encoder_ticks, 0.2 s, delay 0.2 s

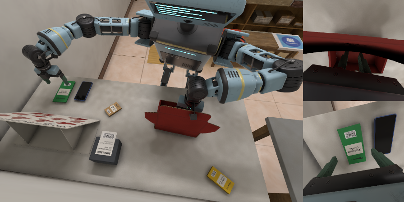R joints 140 66 -112 55 -80 88 -30, 531 -644 95, 2 1 -100, -29 96 0, 104. L joints 150 32 -112 111 -76 75 -106, 488 128 127, 9 0 -100, 1 -100 0, 30. Torso joints 317. Base. Camera 844 73 770, -50 -18 -85, -36 93 1
3643,2804,771,2669,1139,3044,1708,104,3757,2414,777,3309,1186,2902,842,30,317,0,0,2048

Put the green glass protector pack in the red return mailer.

3644,2804,771,2671,1138,3045,1709,104,3757,2415,777,3310,1185,2901,842,30,317,-1,1,2050
